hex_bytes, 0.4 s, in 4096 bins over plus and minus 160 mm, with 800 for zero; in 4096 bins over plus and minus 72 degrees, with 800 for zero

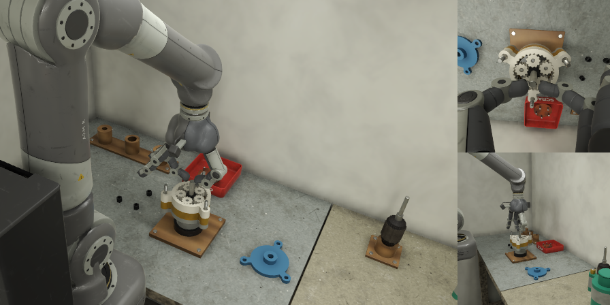R -6 697 855, 4 100 -2, -91 5 41, 13, tips 0 -19 158, 30 112 168, 0 17 161, -30 120 161. Camera 853, 7 58 81, 99 -11 0

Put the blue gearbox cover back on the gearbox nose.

80078F70A800800800CA38007967F38008487C88008827F3800800800
